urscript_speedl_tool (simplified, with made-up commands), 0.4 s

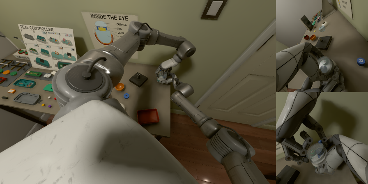R 195 594 565, -75 47 46, 52 0 85, 64, tips 12 8 134, 26 87 135, 7 88 135, -11 47 60. L 190 553 563, 0 100 0, 98 0 18, 60, tips 12 -12 134, 26 -88 136, 7 -87 135, -11 -46 60. Base. Head 50 54. Camera 622, 0 81 58, 100 0 0

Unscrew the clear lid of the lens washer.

right: speedl(in_tool([0.000, 0.001, 0.001, 0.00, 0.00, 0.00]), a=5)
right: rq_move(135)
right: set_thumb([0.000, 0.000, 0.000])
right: set_index([0.000, 0.000, 0.000])
right: set_middle([0.000, 0.000, 0.000])
right: set_ring([0.000, 0.000, 0.000])
left: speedl(in_tool([0.002, -0.001, 0.001, 0.00, 0.00, -0.24]), a=5)
left: rq_move(99)
left: set_thumb([-0.003, 0.024, 0.002])
left: set_index([0.001, -0.015, 0.000])
left: set_middle([0.000, -0.016, 0.002])
left: set_ring([0.000, 0.000, 0.000])
set_base([0.000, 0.000, 0.000])
set_head([0.00, 0.00])
